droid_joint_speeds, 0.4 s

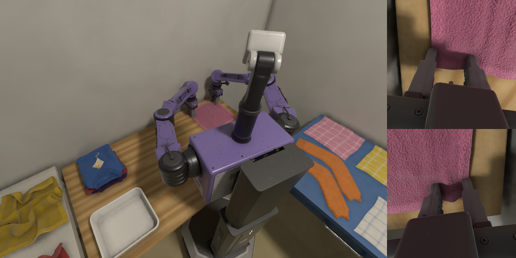R joints 97 30 62 59 -47 -86 -52, 637 -256 16, 0 0 -100, 98 22 0, 30. L joints 83 -5 88 45 -63 -101 4, 590 -44 16, 0 0 -100, -98 -22 0, 40. Torso joints 642. Base. Camera -265 331 865, 62 -29 -73, -41 -91 1

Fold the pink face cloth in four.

[0.03, 0.05, -0.02, 0.10, -0.03, 0.03, 0.03, 0.79, 0.01, 0.05, -0.02, 0.12, 0.00, 0.01, 0.07, 0.68, 0.000, 0.000, 0.000, 0.000]
